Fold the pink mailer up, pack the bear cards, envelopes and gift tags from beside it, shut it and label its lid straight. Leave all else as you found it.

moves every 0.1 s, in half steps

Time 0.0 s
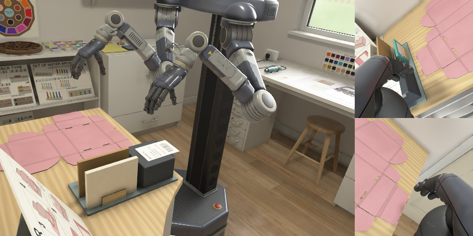C525 R421596533500600500425500434096t515488623i521606624m504606625r487607622l472604602e494596562 L496598479500600500575500566096t515512623i521394624m504394625r487393622l472396602e579591481

R500500503 L500498503
B505499498
B515495493
B527491488
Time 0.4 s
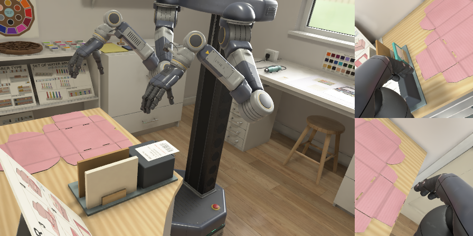C525 R418595534499600500424500435096t515488623i521606624m504606625r487607622l472604602e491596561 L491598478499600500576500565096t515512623i521394624m504394625r487393622l472396602e575591479

B533489486
B530490487
B519493492
hold
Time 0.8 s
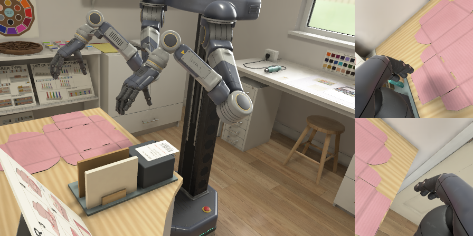C525 R402597532501600500422501438096t515488623i521606624m504606625r487607622l472604602e478596558 L474599474501600501578499562096t515512623i521394624m504394625r487393622l472396602e559591473

hold
hold
hold
hold
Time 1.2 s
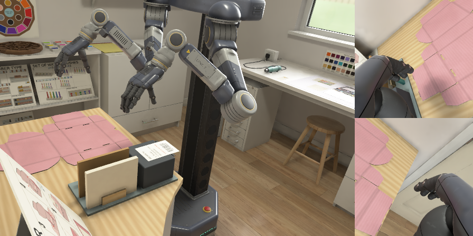C525 R405596533500600500422500438096t515488623i521606624m504606625r487607622l472604602e479596558 L477598475500600500578500562096t515512623i521394624m504394625r487393622l472396602e559591474

hold
hold
hold
hold
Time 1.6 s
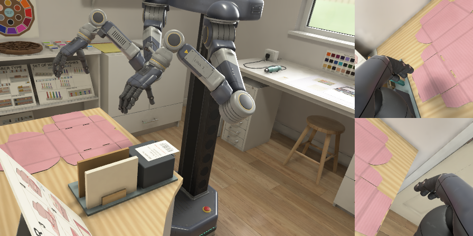C525 R404596533500600500422500438096t515488623i521606624m504606625r487607622l472604602e478596558 L476598475500600500578500562096t515512623i521394624m504394625r487393622l472396602e559591473

hold
Le490512507
Le473538527
Le460554542
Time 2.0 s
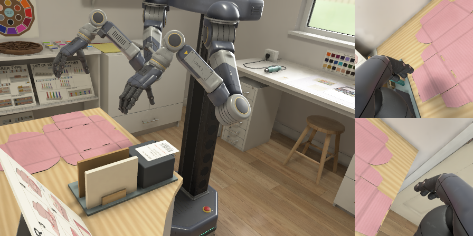C525 R404596533500600500422500438096t515488623i521606624m504606625r487607622l472604602e478596558 L476598475500600501578500562096t515512623i521394624m504394625r487393622l472396602e556595476

Le458552548
Le455546548
L500498503e456540547
Le458534545
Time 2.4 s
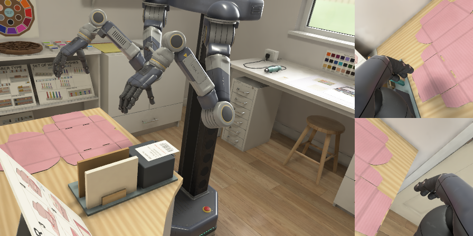C525 R404596533500600500422500438096t515488623i521606624m504606625r487607622l472604602e478596558 L476598475500600501578500562096t515512623i521394624m504394625r487393622l472396602e547606487

Le459528544
Le462524541
Le462520538
Le467514533
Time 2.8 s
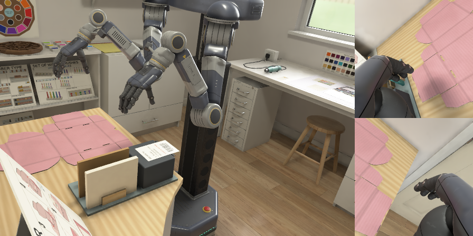C525 R404596533500600500422500438096t515488623i521606624m504606625r487607622l472604602e478596558 L476598475500600501578500562096t515512623i521394624m504394625r487393622l472396602e538611497

hold
hold
hold
Rt504502501i500502499
Rt531521502i501510496m500507499r500502499
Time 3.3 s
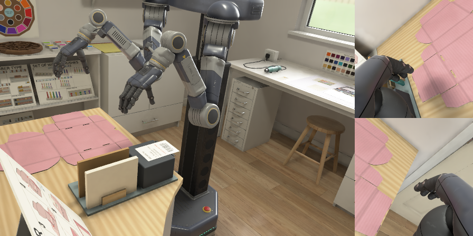C525 R404596533500600500422500438096t519490624i521606624m504607625r487607622l472604602e478596558 L476598475500600500578500562096t515512623i521394624m504394625r487393622l472396602e536612499

Rt555551491i503526485m500518496r499512496l498504498
Rt552577470i505533478m500531489r497520491l494509493
Rt517586455i504526478m500531485r496531480l491515487
Rt488564462i503516484m501522486r496523483l491515485
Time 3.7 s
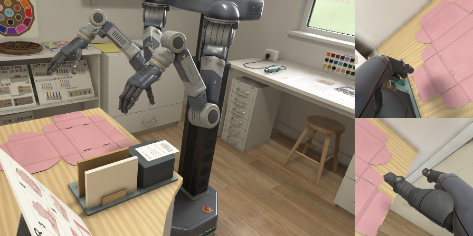C525 R404596533500600500422500438044t577581587i526639603m504643612r484636606l465615595e478596558 L476598475500600500578500562096t515512623i521394624m504394625r487393622l472396602e536612499

Rt479534480i501506493m501511491r498513489l494510489
Rt486512494i501503496m500508492r499506494
Rt492505498i500501499l498503496
R494508503500490503500t495502500i500501499 L493506493t500493501i500507501m500508500r500508500l500505503
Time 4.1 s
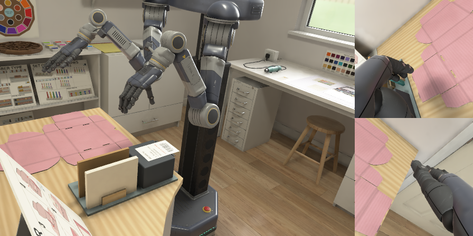C525 R404596533500600500423500437030t557603575i526641600m504653602r482645598l461620589e478596558 L476598475500600500578500562096t515512623i521395624m504394625r487394622l472396602e536612499

R480528503499468507500i500501498 L475518472501502496500t500489501i500512501m500512500r500512500l500509505
R470544504497452508500t499501499i500501498 L460528455501502493500t500493501i500507501m500512500r500512500l501509504
R465548504499448510500i500502497 L456530451501502493500t500495500i500504500m500505500r500505500l501504502
R465548504499448510500 L456530451503502494500t500496500m500499500r500502500l500502501
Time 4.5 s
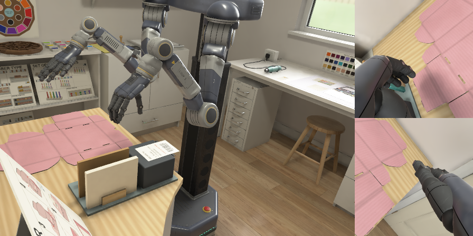C525 R397606533493600499450495414028t556604575i526640601m504653602r482645597l461620589e473600562 L468605465505600502579494561080t515501624i521406626m504407625r488406622l472405607e534610495

R466546506499448510500 L456530451501502496500t500486501i500507500m500501500r500501500
R469546506499448510500e462504513 L459530451500504494500t500498500i500500499m500501500
R467548504497448511500e459500510 L460532452500502494500t500490500i500505500m500506500
R466554503497448511500e455500511 L460538455501502496500t500505499i500499500m500501500
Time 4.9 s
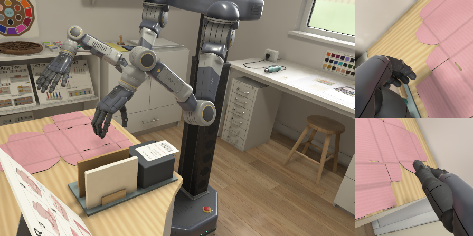C525 R389617533487599493488492401028t556604575i526641601m504653602r482645597l461620589e464602566 L458612454511599504580489559067t515492625i521410625m504409625r488407622l472406608e531607490

R462562501499450510500 L463546460500502497500i500499500
R462572496499458507500 L467552467
R463584489499472507500 L473560476500500500500
R472572486499486504500 L483552486
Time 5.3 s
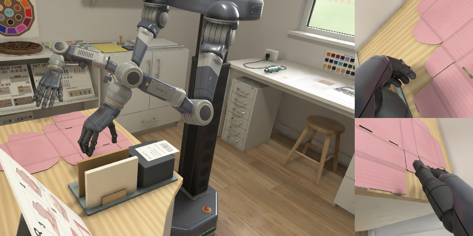C525 R381634531485598489516492402028t556604575i526641601m504653602r482645597l461620589e454602569 L451624447512599505580487559075t515498624i521408625m504408625r488407622l472406608e528606489

R487536493 L494526494
hold
R503498503 L503498503
hold
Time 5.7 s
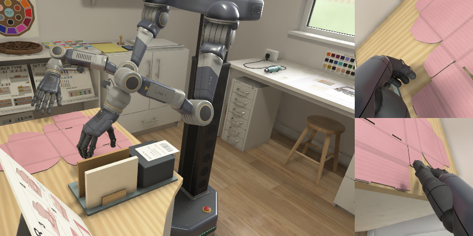C525 R380636531485598489517491402028t556604575i526641601m504653602r482645597l461620589e453602570 L451626446512599505580488559075t515498624i521408625m504408625r488407622l472406608e529606490

hold
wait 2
L500496503
hold
R500498503
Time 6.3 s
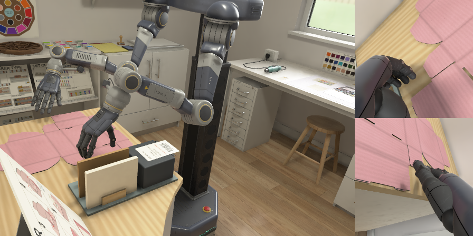C525 R380636531485598489517491402028t556604575i526641601m504653602r482645597l461620589e453602570 L451626446512599504580488559075t515498624i521408625m504408625r488407622l472406608e529606490

hold
R501500501 L501502501
R501520501 L501520501
R501540501 L501540501
